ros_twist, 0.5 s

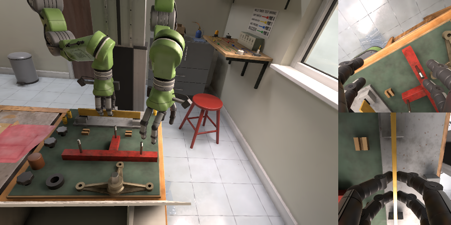R 274 -4 72, 0 0 -100, -100 0 0, 0, tips 18 -7 146, 18 8 146, -18 8 146, -18 -7 146. L 419 195 122, 0 0 -100, 85 -53 0, 100, tips 18 58 147, 18 -58 147, -18 -58 147, -18 58 147. Base. Camera 872 153 487, -82 13 -55, 7 99 12

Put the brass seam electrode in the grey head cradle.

right_twist: {linear: {x: 0.002, y: -0.004, z: -0.007}, angular: {x: -0.03, y: 0.00, z: 0.02}}
right_gripper: {position: 0.000}
right_thumb: {thumb_x: 0.000, thumb_y: 0.000, thumb_z: 0.000}
right_index: {index_x: 0.000, index_y: 0.000, index_z: 0.000}
right_middle: {middle_x: 0.000, middle_y: 0.000, middle_z: 0.000}
right_ring: {ring_x: 0.000, ring_y: 0.000, ring_z: 0.000}
left_twist: {linear: {x: 0.000, y: 0.000, z: 0.000}, angular: {x: 0.00, y: 0.00, z: 0.00}}
left_gripper: {position: 0.100}
left_thumb: {thumb_x: 0.000, thumb_y: 0.000, thumb_z: 0.000}
left_index: {index_x: 0.000, index_y: 0.000, index_z: 0.000}
left_middle: {middle_x: 0.000, middle_y: 0.000, middle_z: 0.000}
left_ring: {ring_x: 0.000, ring_y: 0.000, ring_z: 0.000}
cmd_vel: {linear: {x: 0.000, y: 0.000}, angular: {z: 0.000}}
